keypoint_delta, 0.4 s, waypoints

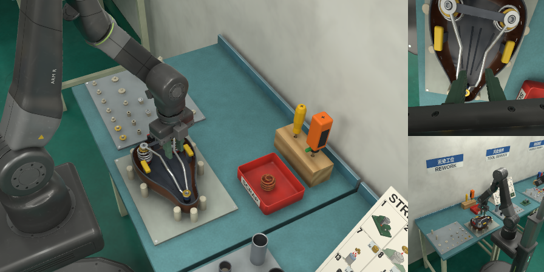R -92 863 789, 0 100 0, 73 0 68, 28. Base. Camera 1002, -1 72 70, 100 1 0

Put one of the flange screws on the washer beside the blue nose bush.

R446500637496501504502501495 B500500500
